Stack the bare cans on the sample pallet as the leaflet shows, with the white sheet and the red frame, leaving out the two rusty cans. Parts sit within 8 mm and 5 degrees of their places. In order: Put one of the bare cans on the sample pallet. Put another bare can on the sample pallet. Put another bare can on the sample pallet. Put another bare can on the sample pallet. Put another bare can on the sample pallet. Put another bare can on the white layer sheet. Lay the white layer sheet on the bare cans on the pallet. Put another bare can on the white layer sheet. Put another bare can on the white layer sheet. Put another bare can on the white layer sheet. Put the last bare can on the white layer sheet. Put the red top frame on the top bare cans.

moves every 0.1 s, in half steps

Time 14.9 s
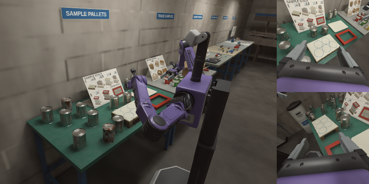C525 R568642636426541447448516584094e598558609 L496622530484551584598500519094e522612404

hold
R500500498500498500500
R499504490502492502500
R496510476503482506500e501504506
R492516459505468510500e505506510
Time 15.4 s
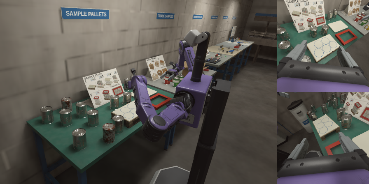C525 R568642635428540444444514582094e597559610 L496622530484551584598500519094e522612404

R491520441509454517500e509508517
R493522425512440525500e508510519
R496522411513426535500e510512523
R500522404514414545500e512516527
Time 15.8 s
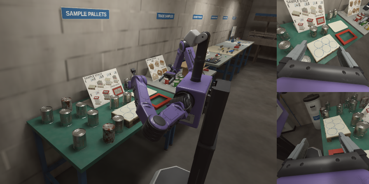C525 R567646623444535425420501560094e599560613 L496622530484551584598500519094e522612404

R507518400515402558500e513518531
R515514403516394574500e515518531
R520510411512386587500e517520534
R523508424507382603500e519524534
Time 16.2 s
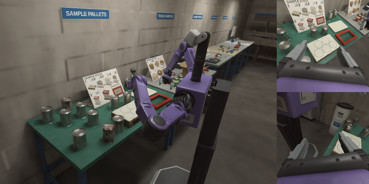C525 R569649606486529405408460502094e601564618 L496622530484551584598500519094e522612404

R521506442504376615500e521524534
R515508463499372624500e523526532
R501508486497370630500e525524532
R481506506492368634500e527526533
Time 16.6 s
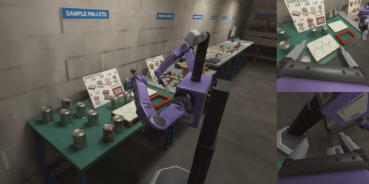C525 R571650598530535411465418455094e605568624 L496622530484551584598500519094e522612404

R460500525492366634500e529526531
R436492539493366630500e530526527
R415478549499366626500e532524525
R399460557506370619500e534524523
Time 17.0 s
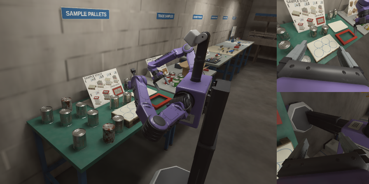C525 R562650603548572450575436482094e610573629 L496622530484551584598500519094e522612404

R388438562514374612500e536522523
R386418566523382600500e536524521
R390398569532392591500e535522517
R402384568537406582500e535522515
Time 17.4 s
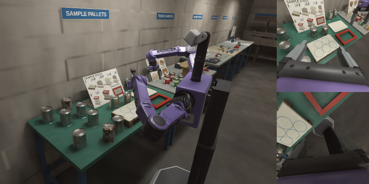C525 R542637614516598486589491544094e616577633 L496622530484551584598500519094e522612404

R416376563542418570500e533520513
R433374558543432560500e529518513
R449380554542444550500e525516510
R464394547538458542500e523514508
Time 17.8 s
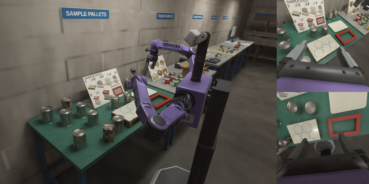C525 R529615625478597510561506579094e621580635 L496622530484551584598500519094e522612404

R477412538531468531500e520512506
R486436527524480522500e514508503
R493460515515488513500e508506503
R497482506
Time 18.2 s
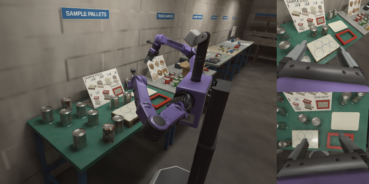C525 R526602631461590520547501588094e624581636 L496622530484551584598500519094e522612404

hold
R500500500
hold
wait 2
L494496501501500506500
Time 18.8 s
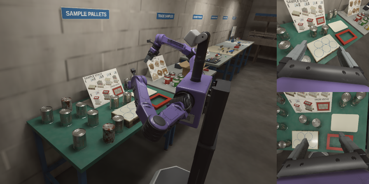C525 R526601631460589521547500588094e624582636 L496622530484551584598500519094e522612404

L485490507502502518500
L473480512505504533500
L462470519508506549500
L456458524510508563500
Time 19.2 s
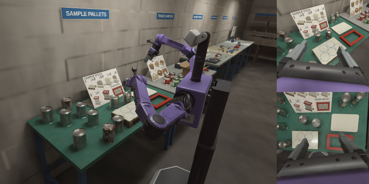C525 R526601631460589521547500588094e624582636 L491618533476544586597520517094e521610404

L455446530511512577500
L463432535512518591500
L476424540511524605500
L496418544512530619500e482486517
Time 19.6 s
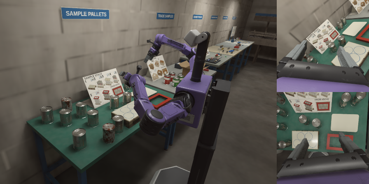C525 R526601631460589521547500588094e624582636 L485607539467522592572568510094e519606406

L522422548509538629500e480486518
L552432551508546639500
L582450551505554645500
L610480548503562651500
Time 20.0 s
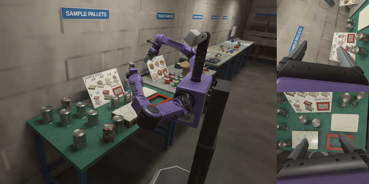C525 R526601631460589521547500588094e624582636 L494595548488497599499600502094e516603410

L631518538498568654500e473482532
L638560524494576658500e469490533
L632604506490582658500e469490537
L614642486484588655500e468488539
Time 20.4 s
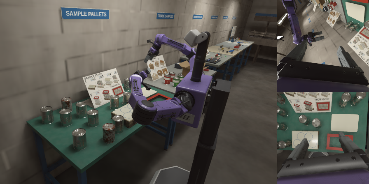C525 R526601631460589521547500588094e624582636 L518606552532511594421558520094e510601416

L583668467481590651500e470488540
L545684450475592646500e470490544
L501686438470592640500e468496543
L458674430466588634500e470500544
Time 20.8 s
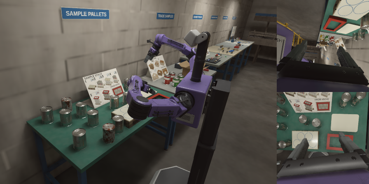C525 R526601631460589521547500588094e624582636 L525638543546561565424489564094e505599423

L422654427463584625500e472500544
R500500500 L396628431462578617500e476500542
L381598439458570607500e476500540
L374566449459562597500e479504538
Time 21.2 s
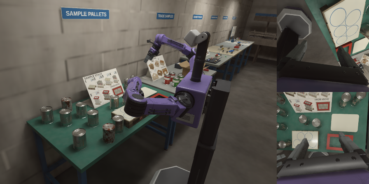C525 R526601631460589521547500588094e624582636 L507660532513594532478472593094e501600430

L375538461462552587500e481506534
L386520470465544577500e485502529
L402504477470536566500e488504525
L419496485475528552500e490504519
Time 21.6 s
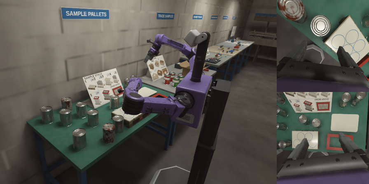C525 R526601631460589521547500588094e624582636 L487663526476596513514490598094e498601435

L439490491480520540500e492502517
L458492494488512527500e495502512
L478494496493506515500e497502506
hold
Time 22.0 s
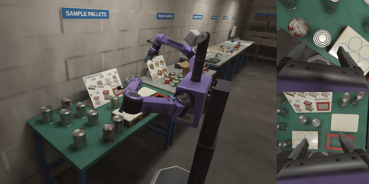C525 R526601631460589521547500588094e624582636 L480662525462592509522500597094e497602437

L500500500500500502500
hold
hold
hold
R492518499 L498516500
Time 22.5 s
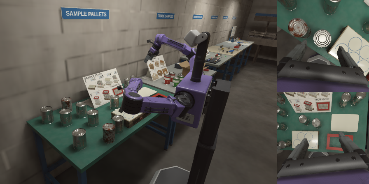C525 R526601631460589521547500588094e624582636 L480662525461592509522500598094e497602437

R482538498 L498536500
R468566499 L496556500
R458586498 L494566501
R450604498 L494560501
